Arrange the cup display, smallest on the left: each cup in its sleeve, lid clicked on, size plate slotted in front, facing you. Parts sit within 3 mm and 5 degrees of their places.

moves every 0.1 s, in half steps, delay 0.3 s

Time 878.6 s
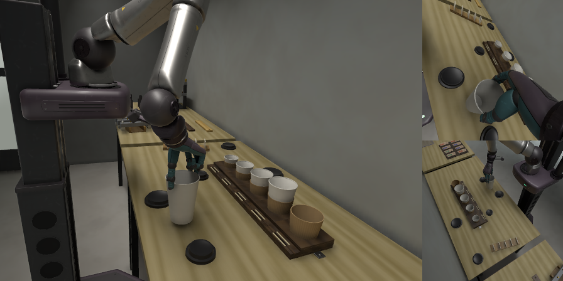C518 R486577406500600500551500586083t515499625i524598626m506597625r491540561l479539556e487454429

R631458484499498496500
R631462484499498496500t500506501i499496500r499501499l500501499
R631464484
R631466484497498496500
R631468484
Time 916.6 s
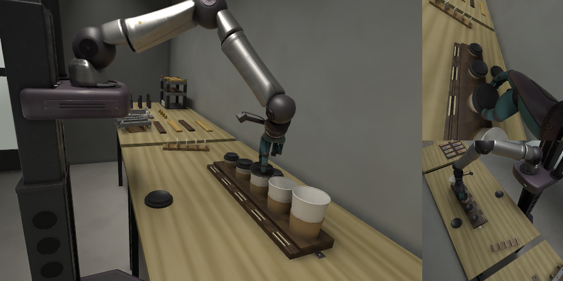C518 R548580446500600500519500598061t515509625i523586625m507585626r490542559l479541554e496468454

Rt500508500i500496500m500496500r500501497
Rt500505500i500497500m500497500r500500499
Rt500504500i500498500m500498500
Rt500503500r500499502l501499502
R496500503i499499500r500499503
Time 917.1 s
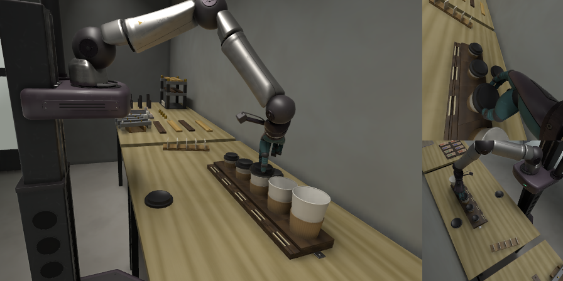C518 R549581446500600500519500598060t515510624i524586625m507585625r490543558l478541553e496468454

Rr500499503l501499503
Rt500505500i500498500
Rt500507500i500497500m500497499l500500501
Rt500508500i500496500m500496499r500500498l500501499
Rr500501498l500501498
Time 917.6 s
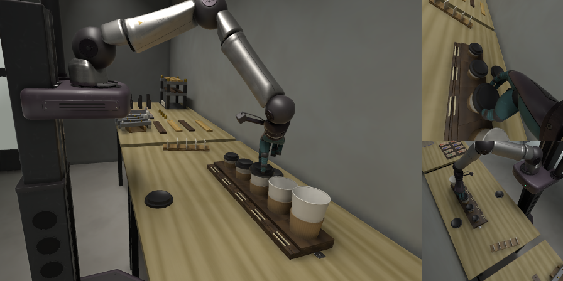C518 R548581446500600500519500598061t515509624i523586625m507585626r490541560l479540555e496468454

Rt500507500
R498500498t500506500i500497500m500497500
R500506498500500498500t500505500
R500512498
R500516498t501508499i499496500m500496499
R498522498t501509499r500500499l500500499
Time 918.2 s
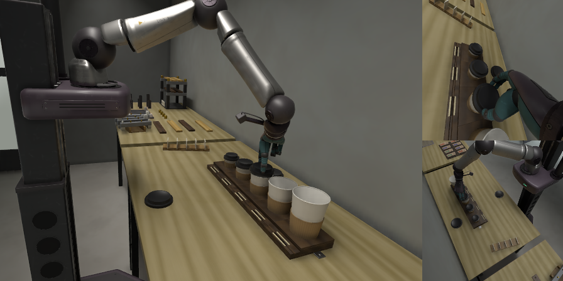C518 R548581446500600500519500598060t515510625i524586625m507585625r490542559l479541554e496468454

R498530498r499501498l500500498
R498532500t500507500m500497500
R496530501t500505500i500497500l501500500
R496530499498500500500t500504500i500498500m500498501r500499501l501500501
R496530499t500504500i500499500m500499501r500499503l501499502
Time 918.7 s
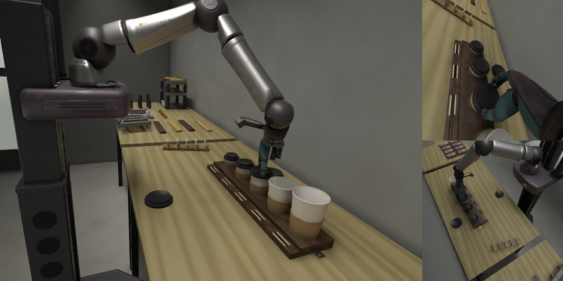C518 R549584446501600500519500598060t516510624i524586625m506585625r490542558l478541553e497470453

Rr500498503l500499503
Rt500504501r500499503l500499503
R495520497t500503501m500500502r500499503
R495502497i500500501l501500502
R498490498497500505500r500500502
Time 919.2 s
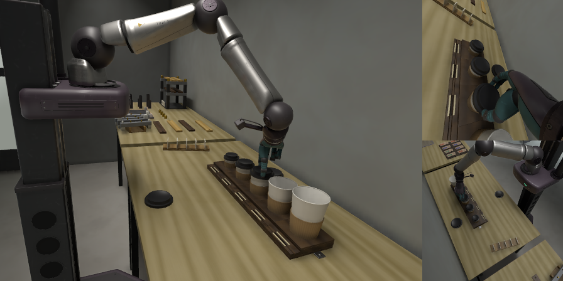C518 R549585446502600501518499598061t515508624i524585625m507584623r490542560l479540554e497471453

R502484502495500507500t500505500i500498500m500499501
R505482505493500509500t500509500i500496500m500496500r500500499l500500499
R507484507492500511500t500513499i499494499m500494499r500500497l500500498
R505488507491500509500i499494500
Rt500510499i499495500r500500497l501501498
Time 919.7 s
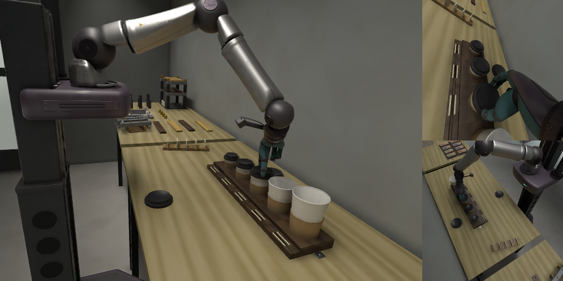C518 R549584446500600499519501598062t515509625i524586626m506585625r490541563l479540557e497470454

R502498502497500505500t500507500i500497500m500497500r500501497l501501498
Rt500505500
Rt500504500i500498500m500498500r500501499l500500499
Rt501503500r500500501l500500501
Ri500499500m500499500r500499502l500499502
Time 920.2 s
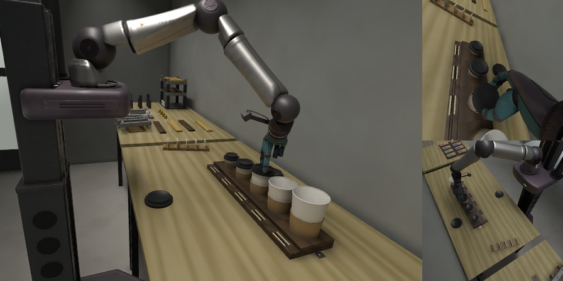C518 R550582447494600495518506598060t515510624i524586625m506584625r490541559l479540554e496470457

Rm500498500r500499503
R498500498502500498500t500507500i500497500m500496499
R491502495505500491500i499496500r500501499l500501499
R487506492508500487500t500508499
R485508492510500486500r500501498e500490472
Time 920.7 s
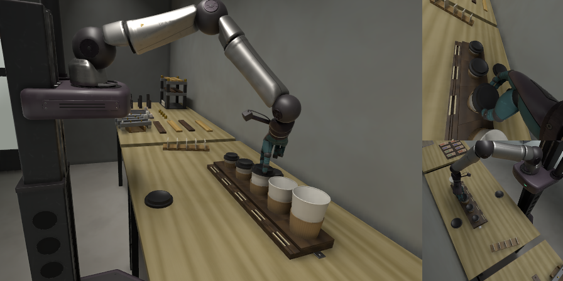C518 R550582447493600494518507598061t516509625i524586625m506585625r490541560l478540555e497471457

R489508494t500505500i500498500m500498500
R493506497505500493500t500502500i500499500m500499500r500500501
R498502498t500499500i500501500m500501500l500500501
Rt500497500i500503500m500503500
R498498498500500500500t500495500i500505500m500505500
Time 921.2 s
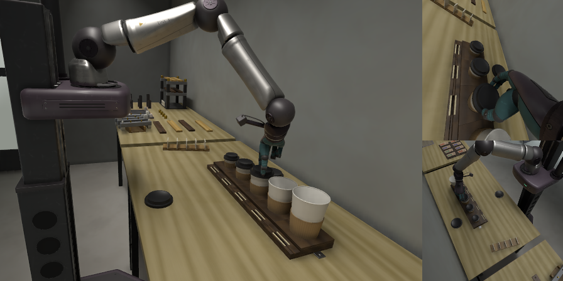C518 R549583446500600499518501598060t515510624i523586625m506584625r490542559l478541554e496469454

Rt500489500i500510500m500510500r500500502l501499502
Rt500491500i500507500l501498503
hold
Rt500499500r500500502l500499502
Rl500500502
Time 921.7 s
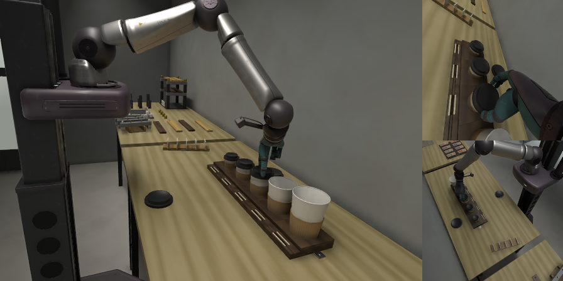C518 R549584446501600500518500598072t515504624i524591625m506590625r490542561l478541555e496469453

Rr500500502
hold
Rr500499501
Rr500499501
hold
Rr500499501
hold
R498492500
R498484500
R494472499t500498500i500502500m500502500
R488466498
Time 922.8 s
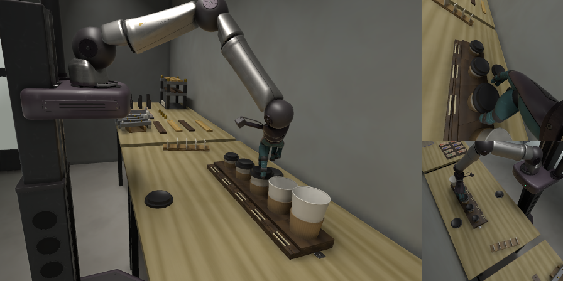C518 R549584446501600500518500598082t515498624i524595625m506595625r490540566l478539559e496469453

R469466495i500501500
R444476490
R413490485
R388504481500498500500
R371514477
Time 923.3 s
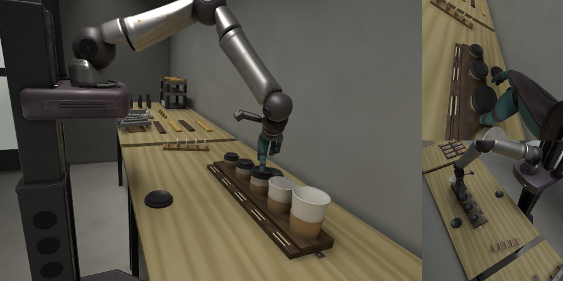C518 R546579445501600500518500598086t515496624i524597625m507597625r490540566l478539559e495465454

R363520476500496502500
R359526477
R359530477500496502500
R359534479500496502500
R359534479500496502500
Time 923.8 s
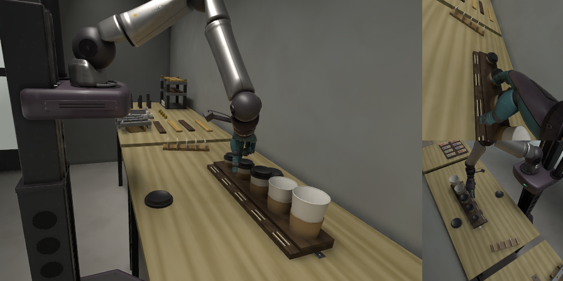C518 R525580442502600500518500598086t515496624i524597625m507597625r490540566l478539559e491457453

R361536479498496502500
R361538479
R363540478500496502500
R363544478500496502500
R375546479
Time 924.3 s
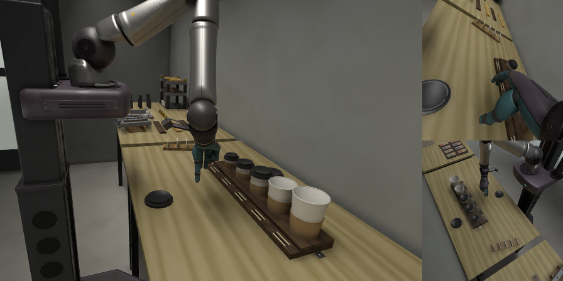C518 R494587437501600500515500599086t515496624i524597625m507597625r490540566l478539559e491456447

R394548482500496500500
R425546487
R456540492
R479530497
R491520497
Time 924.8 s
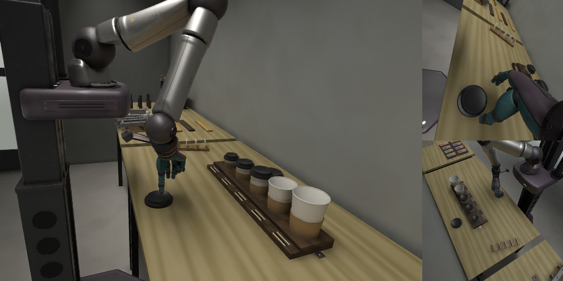C518 R469597433500600500512500599086t515496624i524597625m507597625r490540566l478539559e495466436

hold
hold
hold
hold
R498506500t500503500i500498500m500498500
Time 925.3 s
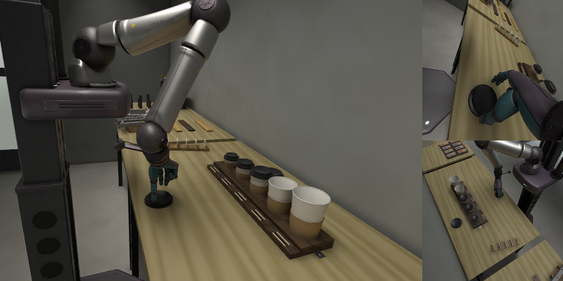C518 R465602432500600500512500599086t515496624i524597625m507597625r490540566l478539559e497473431

R498514500t500508501i500496500m500496500r500500498l500500499
R498522500t500503500i500499500m500498500r499500500l501500500
R498524500t500507500i500496500m500496500r500500499l501500499
R498522500t500502499i500495500m500495500r500500501l500500501
R498516498t500503500m500495500l500500501
R498510498i500499500m500499500
Rt500507500i500497500m500497500r500500499l500500499
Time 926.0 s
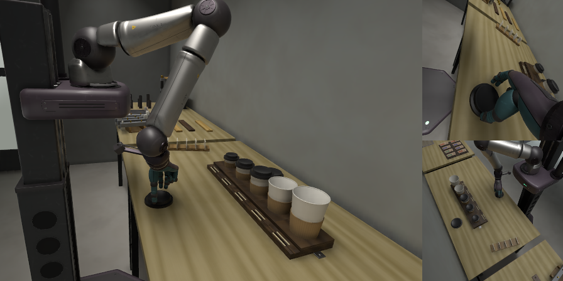C518 R465605432500600500512500599077t515502625i524594625m506594625r490540565l479539559e497476430

Rt500512500i500495500m500495500r500500497l501500497
Rt500512500
R498502500t500512500i500494500m500493500r500500497l501501497
R498500500t500509500i499495500m500495500r500500497l501501497
R498492500t501507500i499496500m500496500
